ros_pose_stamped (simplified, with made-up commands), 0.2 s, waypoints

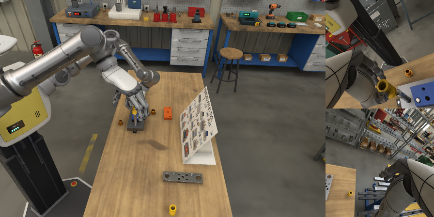R 659 130 573, 0 0 -100, 100 0 0, 104, tips 9 -10 133, 25 112 135, 7 113 135, -11 113 131. L 358 505 193, 1 -1 -100, 68 74 0, 23, tips 15 -29 134, 27 -69 136, 6 -68 135, -11 -47 60. Base. Camera 1037 -303 1031, -39 67 -63, 85 53 3
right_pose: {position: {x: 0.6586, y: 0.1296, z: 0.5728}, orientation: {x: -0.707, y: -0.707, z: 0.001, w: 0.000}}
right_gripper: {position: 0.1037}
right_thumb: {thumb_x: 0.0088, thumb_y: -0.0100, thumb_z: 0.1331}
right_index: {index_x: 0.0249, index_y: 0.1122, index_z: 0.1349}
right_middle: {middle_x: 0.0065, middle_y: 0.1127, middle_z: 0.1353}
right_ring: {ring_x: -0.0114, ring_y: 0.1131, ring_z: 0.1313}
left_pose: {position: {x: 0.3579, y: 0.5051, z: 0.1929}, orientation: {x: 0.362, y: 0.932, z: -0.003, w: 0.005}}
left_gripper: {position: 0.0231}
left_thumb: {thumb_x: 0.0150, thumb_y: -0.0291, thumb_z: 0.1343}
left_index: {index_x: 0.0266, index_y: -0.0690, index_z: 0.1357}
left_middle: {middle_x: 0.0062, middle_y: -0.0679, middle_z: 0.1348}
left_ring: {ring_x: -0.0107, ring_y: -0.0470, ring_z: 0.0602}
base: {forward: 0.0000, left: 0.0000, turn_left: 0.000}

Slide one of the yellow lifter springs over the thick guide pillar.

left_pose: {position: {x: 0.3532, y: 0.5178, z: 0.1864}, orientation: {x: 0.379, y: 0.925, z: -0.002, w: -0.003}}
left_gripper: {position: 0.0085}
left_thumb: {thumb_x: 0.0151, thumb_y: -0.0443, thumb_z: 0.1311}
left_index: {index_x: 0.0244, index_y: -0.0589, index_z: 0.1327}
left_middle: {middle_x: 0.0061, middle_y: -0.0640, middle_z: 0.1332}
left_ring: {ring_x: -0.0107, ring_y: -0.0464, ring_z: 0.0603}
